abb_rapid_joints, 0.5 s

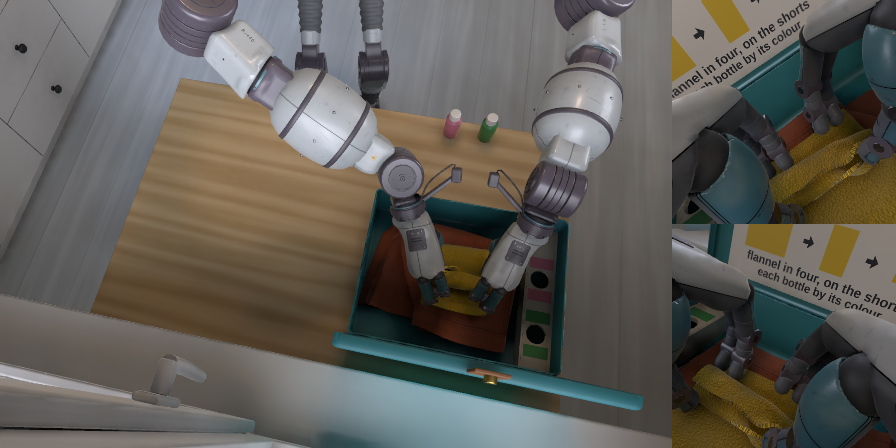R joints 120 5 -118 71 45 -40 107, 916 206 828, 14 33 -93, 99 -4 13, 38, tips 21 28 153, 30 87 155, 6 87 154. L joints 88 44 -59 73 72 -49 0, 928 293 825, 5 -12 -99, -92 38 -9, 38, tips 21 -29 153, 30 -87 155, 6 -87 155. Torso joints 409. Camera 1217 38 1873, -37 -4 -93, 0 100 -4
T_ROB_R: MoveAbsJ [120.1,5.2,-117.7,70.8,45.5,-39.5,107.2], vmax, fine, tool0;
T_ROB_R: g_MoveTo 38.5;
T_ROB_R: Set_thumb [21.4,28.3,153.1];
T_ROB_R: Set_index [30.0,86.9,154.8];
T_ROB_R: Set_middle [5.7,87.3,154.4];
T_ROB_L: MoveAbsJ [88.2,44.3,-58.8,73.3,72.0,-48.9,0.1], vmax, fine, tool0;
T_ROB_L: g_MoveTo 37.6;
T_ROB_L: Set_thumb [21.0,-28.9,153.3];
T_ROB_L: Set_index [30.0,-86.8,154.7];
T_ROB_L: Set_middle [5.8,-86.9,154.7];
Set_torso [409.2];

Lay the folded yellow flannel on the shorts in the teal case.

T_ROB_R: MoveAbsJ [119.5,4.6,-118.7,69.1,38.1,-39.3,111.0], vmax, fine, tool0;
T_ROB_R: g_MoveTo 37.4;
T_ROB_R: Set_thumb [21.4,29.4,153.1];
T_ROB_R: Set_index [29.9,87.0,154.8];
T_ROB_R: Set_middle [5.8,87.4,154.4];
T_ROB_L: MoveAbsJ [87.6,43.7,-59.1,72.3,71.3,-42.6,-1.2], vmax, fine, tool0;
T_ROB_L: g_MoveTo 37.7;
T_ROB_L: Set_thumb [21.2,-28.6,153.4];
T_ROB_L: Set_index [30.0,-86.9,154.7];
T_ROB_L: Set_middle [5.8,-87.0,154.7];
Set_torso [408.3];
